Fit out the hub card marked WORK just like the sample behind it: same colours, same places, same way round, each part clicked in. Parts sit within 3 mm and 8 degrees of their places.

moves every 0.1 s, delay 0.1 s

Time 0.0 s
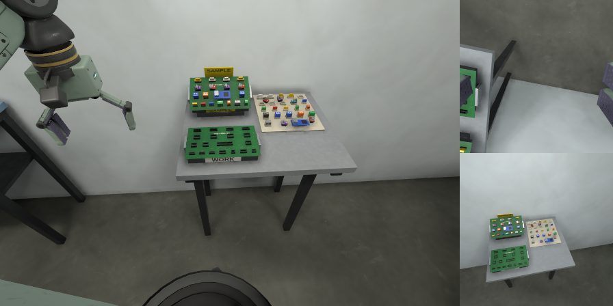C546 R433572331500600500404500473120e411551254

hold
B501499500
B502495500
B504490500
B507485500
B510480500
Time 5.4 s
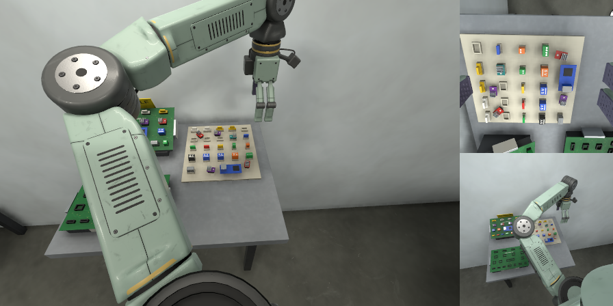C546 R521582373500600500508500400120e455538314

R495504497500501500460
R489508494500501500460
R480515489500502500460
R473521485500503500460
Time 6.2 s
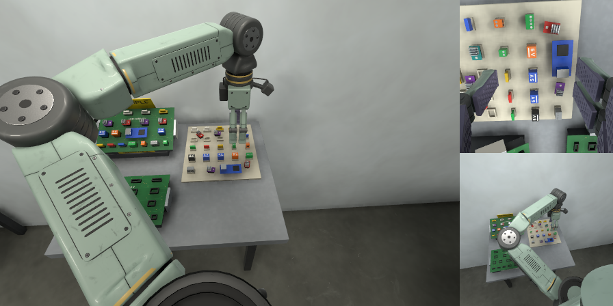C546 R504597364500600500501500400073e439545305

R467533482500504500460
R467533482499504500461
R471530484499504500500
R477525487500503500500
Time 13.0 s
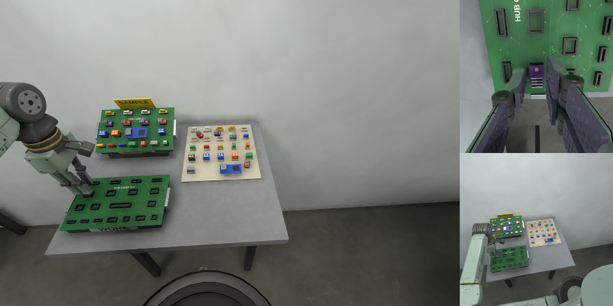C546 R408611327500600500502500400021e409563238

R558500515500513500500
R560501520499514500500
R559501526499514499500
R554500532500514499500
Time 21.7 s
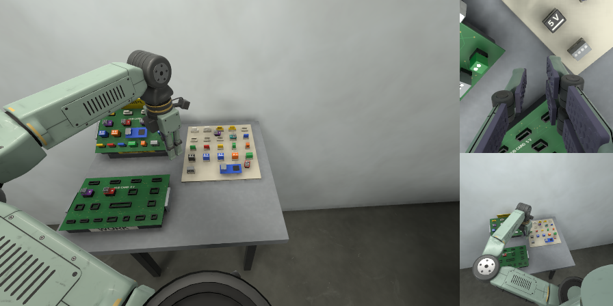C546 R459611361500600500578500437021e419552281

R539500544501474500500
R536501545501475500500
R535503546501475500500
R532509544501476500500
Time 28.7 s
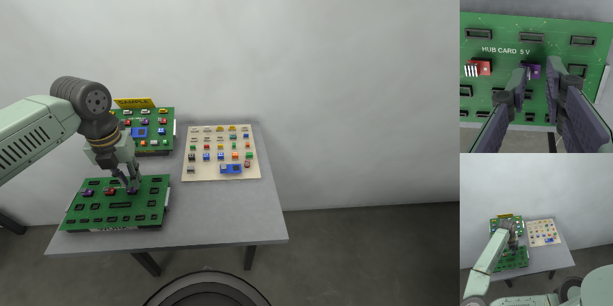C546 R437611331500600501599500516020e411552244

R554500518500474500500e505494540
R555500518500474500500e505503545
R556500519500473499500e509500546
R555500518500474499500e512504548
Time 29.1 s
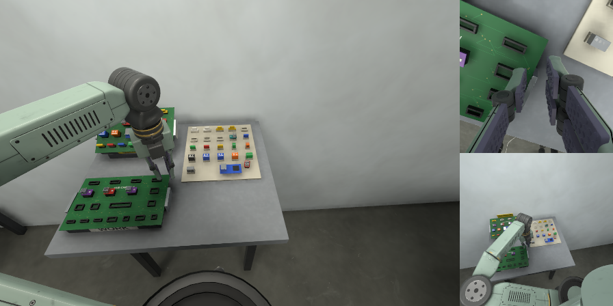C546 R456611337499600500589501546020e413549261

R556500519501474500500e516502549
R556500519501473500500e521498549
R556500519500473500500e524503550
R555501518500473499500e527502547
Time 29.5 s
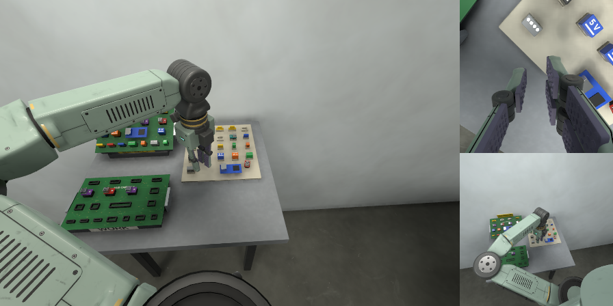C546 R483611347499600500561500580020e421548282

R556504518501473499500e533495544
R550508516501476500500e533492537
R542514514501479500500e529498531
R530516511501484499500
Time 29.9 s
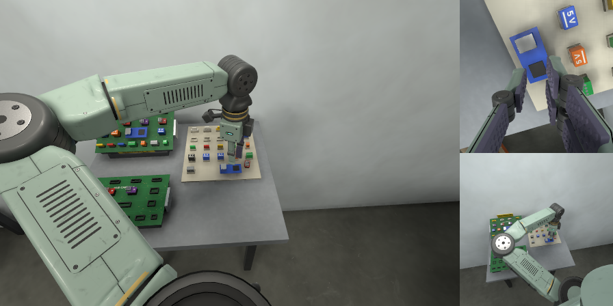C546 R506613354499600500527501596020e434547301

R516513506500492499500
R505507501500497499500
hold
hold
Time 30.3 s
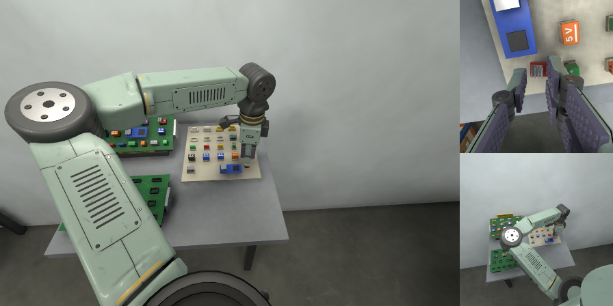C546 R515618357499600499512501599020e440548308

hold
hold
R500506501
R500511501500501500500
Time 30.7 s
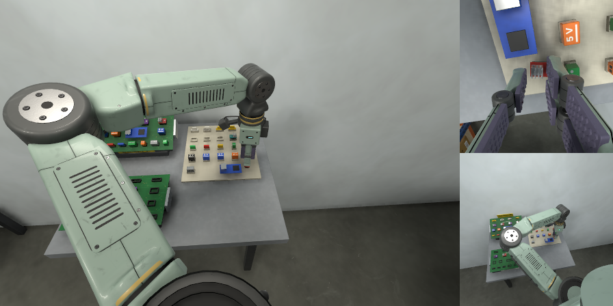C546 R515618357500600500511500599020e440548308

R499511500
R499506500501500500480
R500502500501500500500
hold
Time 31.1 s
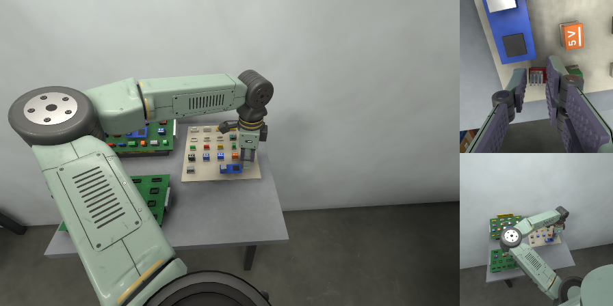C546 R515622357500600500512500599020e439550308

hold
hold
hold
hold
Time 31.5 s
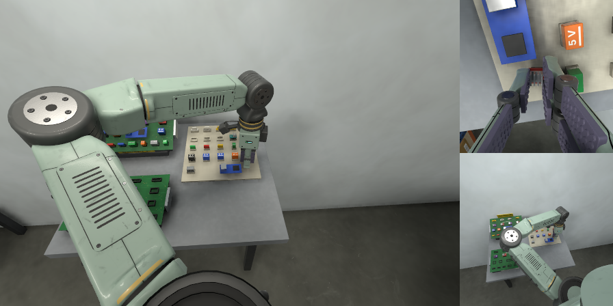C546 R515622357500600501512499599013e439550308

hold
R500499500
R500494500
R499486500
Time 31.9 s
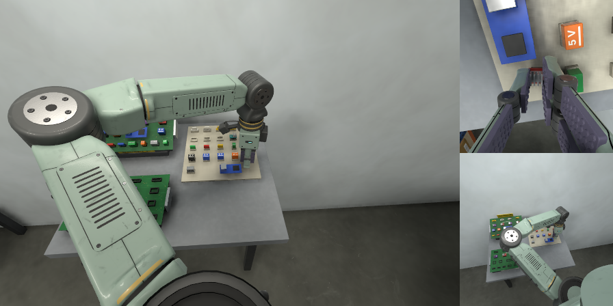C546 R515622357500600501512499599012e439550308

R493474497500504500500
R484467493499510500500e487499487
R470472488499518500500e475513481
R457483483499525500500e467516471
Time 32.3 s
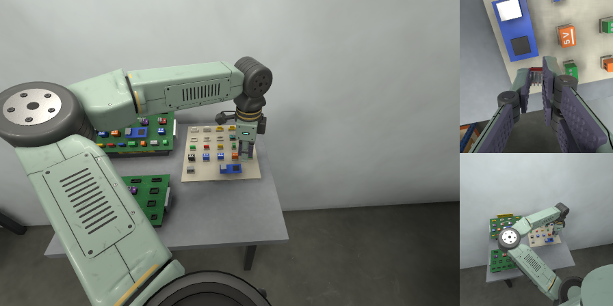C546 R511612356500600501519499598012e437547305

R449493480499529500500e465515463
R447498479499530501500e467509457
R447500479500531501500e471508455
R447500479500531500500
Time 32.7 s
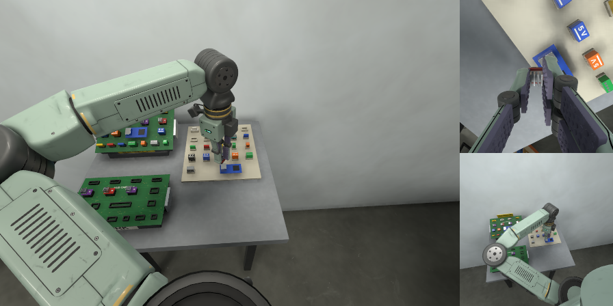C546 R491607348500600501556499583012e423553289

R446501479499531500500
R446501479499531501500
R447501479499531501500e484513454
R447502479500530501500e489502451
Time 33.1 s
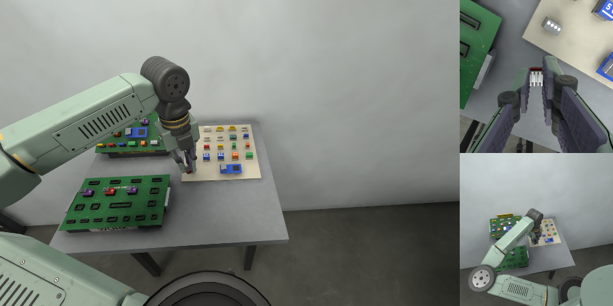C546 R472607340501600501584499555012e412560269

R455507482500526500500e494496457
R463512486499522501500e495503467
R478512492500513501500e497509482
R491509497500506500500
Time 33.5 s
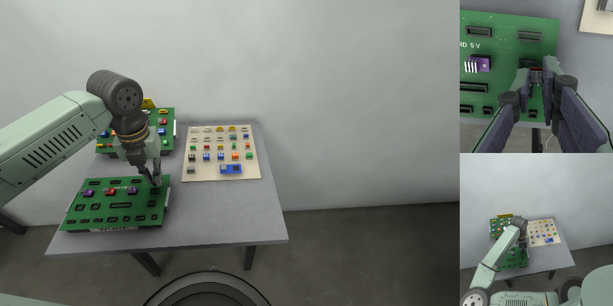C546 R449610331501600500599499512012e409562251

R498505499
hold
R500500500
hold
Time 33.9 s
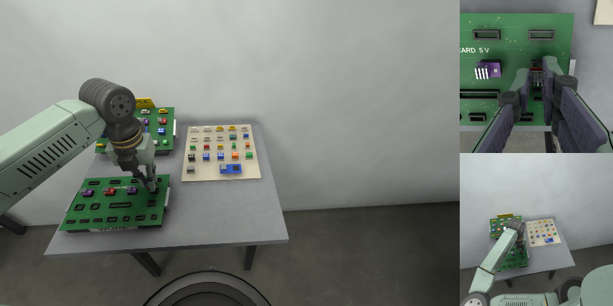C546 R447613330500600500600499507012e408563249

R500500500
R500502501
R500505501
R500507501
R500508500
R500509500
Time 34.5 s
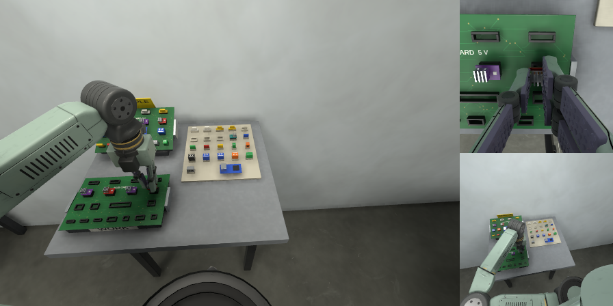C546 R447614330500600500600499507012e408564249

R500509500500500501500
R500503500
R499501500
R499500500
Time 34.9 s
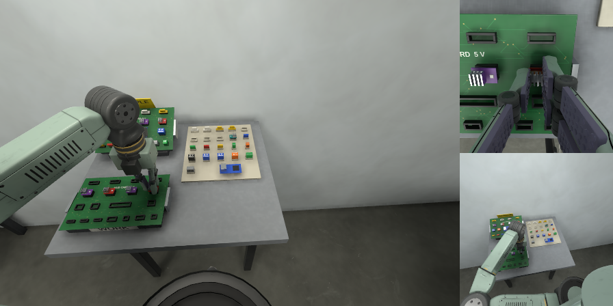C546 R447616330500600501600500507012e408565249

hold
hold
R499500500500500500514
R499500500500500500508
hold
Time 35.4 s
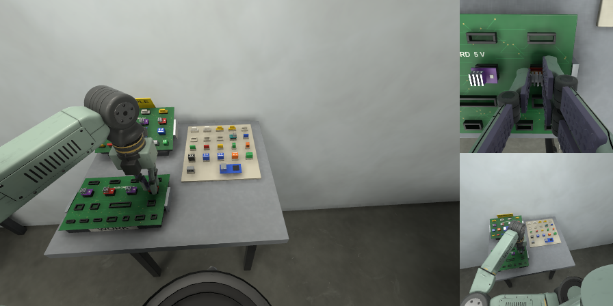C546 R447616330500600500600500507012e408565249

hold
R501496500
R501490500
R502487504500498500500
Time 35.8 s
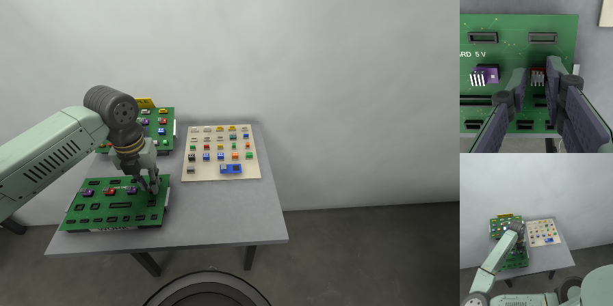C546 R447616330500600500600500507020e408565249

R506489510500494500500
R513493521500487500493
R521497534500479500500
R526499544500473500500
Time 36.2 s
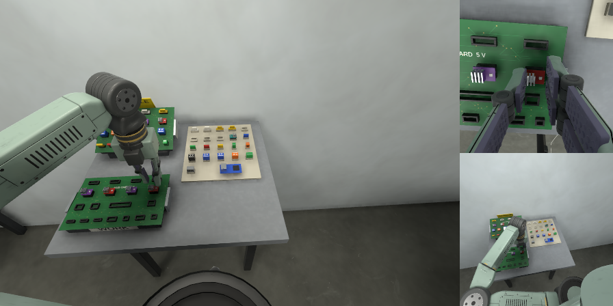C546 R449611335500600500599500517019e409561254

R528500546500472500500
R530500548500471500500
R531500549501470500500
R530500549501470501500
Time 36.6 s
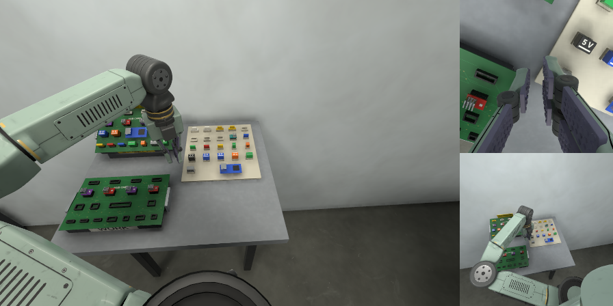C546 R461611354500600499584500555013e416556277

R529500548501470501500
R530500548501470500500
R530500548501470500500
R530501549501470500500
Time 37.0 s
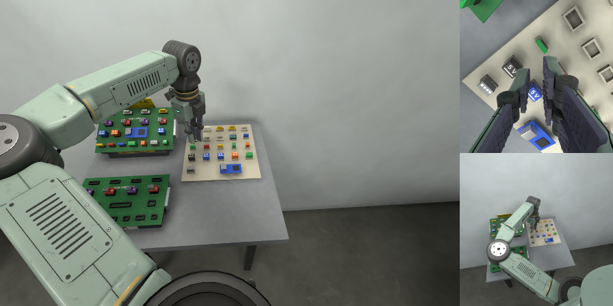C546 R474611375500600499552501586013e428553298

R530503550501469500500
R527508545501472500500
R523514537502477501500
R516516526502483501500
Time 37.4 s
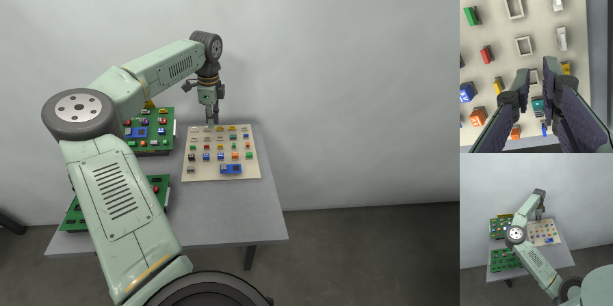C546 R486612396500600499510501599013e446554316

R509513515501490500500
R502508506
hold
R500501500
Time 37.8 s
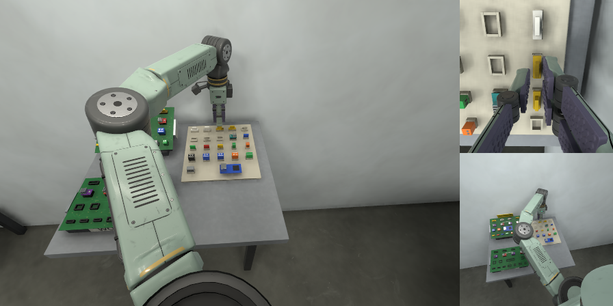C546 R491617403500600499494501600013e454557321

hold
hold
R499508500
R500514500
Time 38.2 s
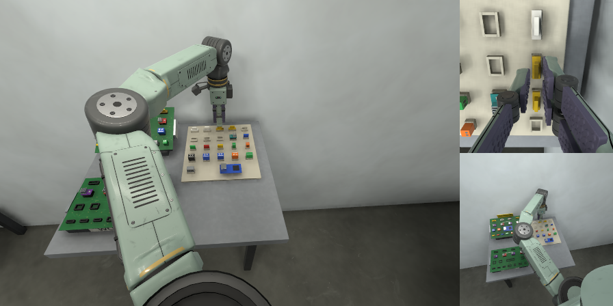C546 R491618403500600500494500600013e453557321

R500513500
R500508500501500500487
hold
hold
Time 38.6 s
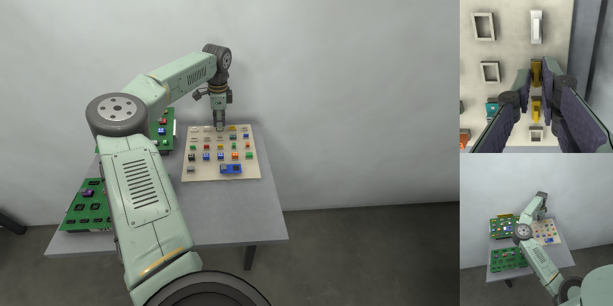C546 R491623403500600500494500600009e452559321

hold
hold
hold
hold
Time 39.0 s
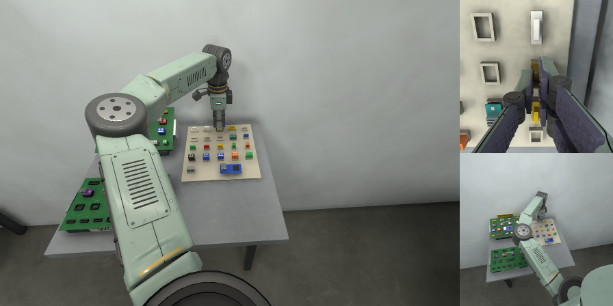C546 R491623403500600501494499600004e452559321

hold
R500499500
R500494500
R499485499
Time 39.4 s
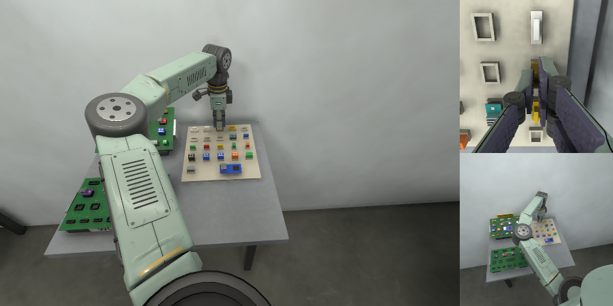C546 R491623403500600501494499600004e452559321

R496472494e496489495
R491463485
R483465472
R475472461
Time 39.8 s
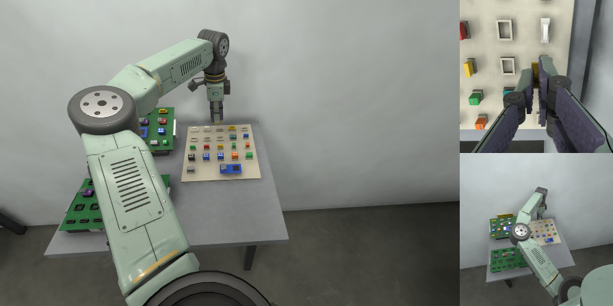C546 R489612400500600501494499600004e450555318

R468485454
R464495453
R461499453498499500500
R460500455
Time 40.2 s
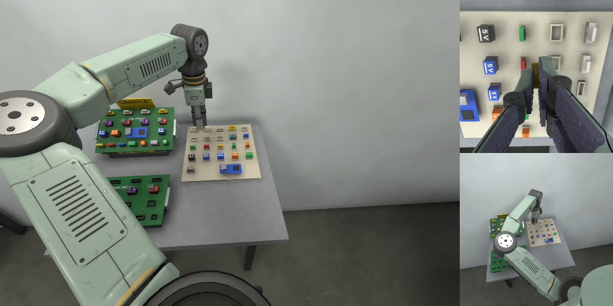C546 R474604380500600502494498600004e434548302

R457501457e469501454
R454501460
R452501462
R451501464
